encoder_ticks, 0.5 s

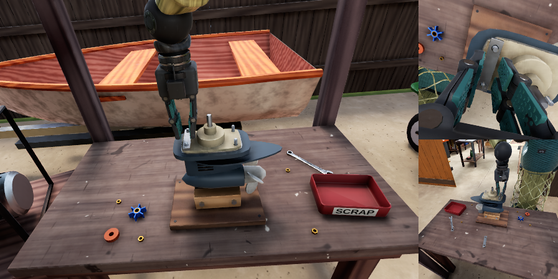R joints 130 28 33 112 -63 -48 43, 686 -161 269, 0 0 -100, 21 -98 0, 21. Torso joints 702. Base. Camera 236 -331 553, 80 20 -56, 20 -98 -7
3526,2366,2418,3325,1333,1497,2542,21,702,0,0,2048

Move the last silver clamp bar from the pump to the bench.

3508,2364,2414,3323,1315,1512,2552,21,704,0,0,2048
